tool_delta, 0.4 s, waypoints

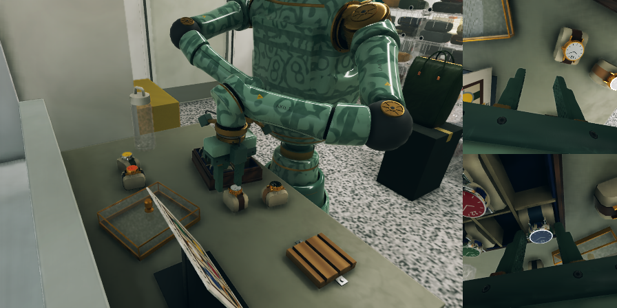R -12 468 794, -37 91 -15, 37 0 -93, 41. L 7 425 618, -1 100 0, 85 1 52, 41. Base. Camera 539, 2 49 87, 100 -3 0

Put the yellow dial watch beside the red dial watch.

R467490469493504485499 L500500500 B500500500
